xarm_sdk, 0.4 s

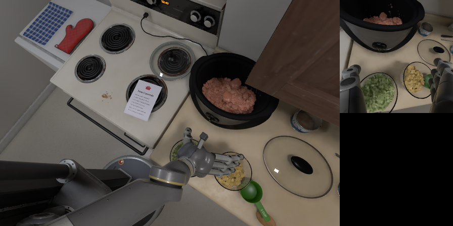R 370 535 200, 19 61 -77, 98 -10 16, 152, tips 0 -103 169, 30 102 172, 0 102 172, -30 102 172. Camera 359 423 879, -26 20 -94, 84 54 -12
arm.set_servo_cartesian([370.5, 534.8, 200.0, 168.2, -37.9, 91.5])
arm.set_gripper_position(850)
arm.move_thumb(0.0, -103.5, 169.3)
arm.move_index(30.3, 101.9, 171.6)
arm.move_middle(0.0, 101.9, 171.6)
arm.move_ring(-30.3, 101.9, 171.6)

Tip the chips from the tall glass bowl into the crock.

arm.set_servo_cartesian([405.4, 507.9, 175.6, 171.5, -45.9, 66.2])
arm.move_thumb(0.0, -103.4, 168.8)
arm.move_middle(0.0, 101.8, 171.6)
arm.move_ring(-30.3, 101.8, 171.6)
